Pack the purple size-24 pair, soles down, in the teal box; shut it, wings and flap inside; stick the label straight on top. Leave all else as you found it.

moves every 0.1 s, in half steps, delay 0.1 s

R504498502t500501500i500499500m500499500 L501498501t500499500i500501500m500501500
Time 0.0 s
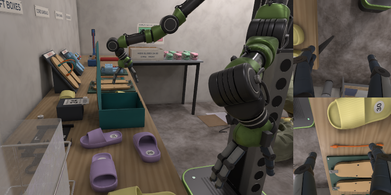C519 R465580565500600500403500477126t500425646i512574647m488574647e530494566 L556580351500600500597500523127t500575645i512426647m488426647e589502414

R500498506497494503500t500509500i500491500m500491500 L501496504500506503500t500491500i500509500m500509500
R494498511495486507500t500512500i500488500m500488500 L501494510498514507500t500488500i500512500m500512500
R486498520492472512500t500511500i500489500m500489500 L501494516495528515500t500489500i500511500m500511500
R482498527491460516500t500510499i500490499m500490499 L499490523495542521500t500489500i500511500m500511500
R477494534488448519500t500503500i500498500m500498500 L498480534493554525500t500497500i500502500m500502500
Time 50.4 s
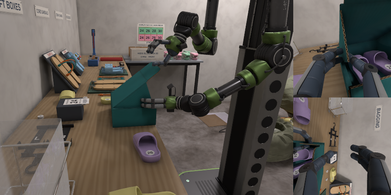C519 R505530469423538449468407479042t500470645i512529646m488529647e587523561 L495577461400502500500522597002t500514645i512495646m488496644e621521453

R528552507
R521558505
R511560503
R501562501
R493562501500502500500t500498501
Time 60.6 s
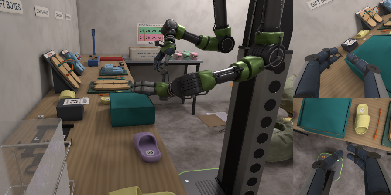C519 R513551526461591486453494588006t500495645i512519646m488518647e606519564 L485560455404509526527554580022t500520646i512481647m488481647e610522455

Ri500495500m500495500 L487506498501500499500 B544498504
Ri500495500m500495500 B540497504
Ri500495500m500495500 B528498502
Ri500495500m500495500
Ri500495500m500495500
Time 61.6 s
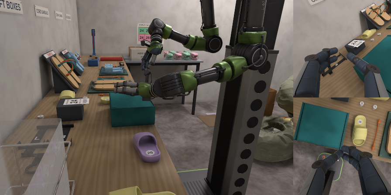C519 R495551523462591485452494588000t500495646i512506647m488505647e590519562 L469561451404509525526554580022t500520646i512481647m488481647e595522453

Rt500507497i500496498m500495498
Rt500504498i500497499m500496498
Rt500502499i500499500m500498499
hold
hold
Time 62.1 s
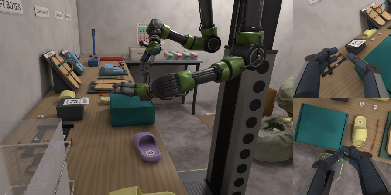C519 R495551523462591485452494588000t500496645i512506646m488505646e590519562 L469560451404509525526554580022t500520646i512481647m488481647e595522453

hold
L496502501499500499500
L484504509492502494500
L466510519484504488500
L443516535471506477500
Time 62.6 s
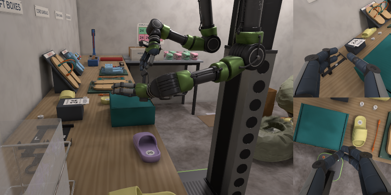C519 R495552523462591485452494588000t500496645i512506646m488505646e590519562 L466562452404513526528556578022t500520646i512481647m488481647e593522452

L422524548463508468500
L406530563452508462500
L398532572447508459500
L398530584443506460500
L403524590440504460500
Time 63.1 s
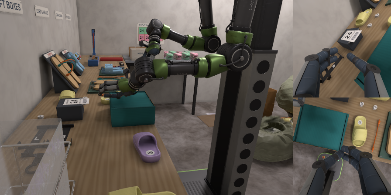C519 R494552523462591486452494588000t500496645i512506646m488505646e590519562 L446569466414546521549568554022t500520646i512481647m488481647e575522448

L410520594438500461500
L418516595438498464500
L431514588438496470500
L446514581442494474500
L461512567447494480500
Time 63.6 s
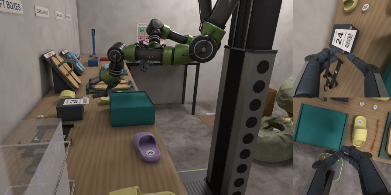C519 R494552523462591485452494588000t500496645i512506646m488505646e590519562 L432574482425566498563572528022t500520646i512481647m488481647e547514458

L475508552460494485500
L486504532474496491500
hold
hold
L503500500499500499500
